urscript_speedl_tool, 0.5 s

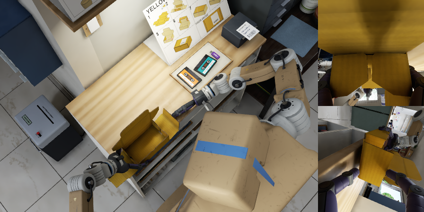R -13 1293 537, -84 22 -49, -6 -95 -32, 50, tips 0 -30 146, 0 36 146. L -175 1324 384, 57 62 55, -69 0 72, 99, tips 0 58 146, 0 -58 147. Base. Camera 1347, -6 91 41, 100 6 0

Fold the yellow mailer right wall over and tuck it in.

speedl(in_tool([0.005, 0.054, 0.073, 0.37, 0.24, 0.11]), a=5) # right
rq_move(180) # right
set_thumb([0.000, 0.010, -0.002]) # right
set_index([0.000, -0.008, -0.002]) # right
speedl(in_tool([0.000, 0.000, 0.000, 0.00, 0.00, 0.00]), a=5) # left
rq_move(52) # left
set_thumb([0.000, 0.043, -0.001]) # left
set_index([0.000, -0.064, 0.000]) # left
set_base([0.000, 0.000, 0.000])
